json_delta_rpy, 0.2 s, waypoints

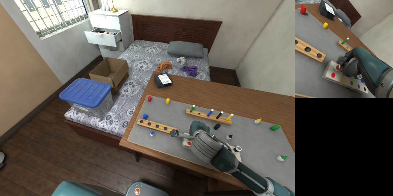R 423 -125 890, 11 -8 -99, 99 -7 12, 4, tips 13 37 123, 23 51 123, 6 62 126, -10 43 56, -22 42 50. Base. Camera 126 21 1445, 63 20 -75, 31 -95 0

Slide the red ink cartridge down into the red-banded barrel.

{"arm": {"position": {"x": -1.1, "y": -0.8, "z": 7.4}, "rotation": {"roll": -0.1, "pitch": 0.3, "yaw": 0.0}, "grip": 0.15, "thumb": {"thumb_x": 0.0, "thumb_y": -6.0, "thumb_z": 0.0}, "index": {"index_x": 1.0, "index_y": 10.0, "index_z": 1.0}, "middle": {"middle_x": 0.0, "middle_y": 5.0, "middle_z": 0.0}, "ring": {"ring_x": -0.2, "ring_y": -0.5, "ring_z": 0.1}, "little": {"little_x": 0.0, "little_y": -1.0, "little_z": 1.0}}}
